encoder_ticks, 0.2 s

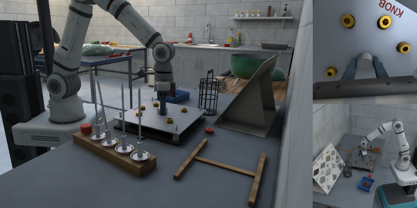R joints 13 17 114 0 49 -18, 506 -99 48, 0 0 -100, -10 100 0, 39. Torso joints 377. Base. Camera 565 -950 356, -9 94 -31, 99 10 1
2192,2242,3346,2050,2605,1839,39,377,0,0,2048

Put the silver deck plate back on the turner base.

2192,2239,3344,2051,2611,1838,29,377,0,0,2048
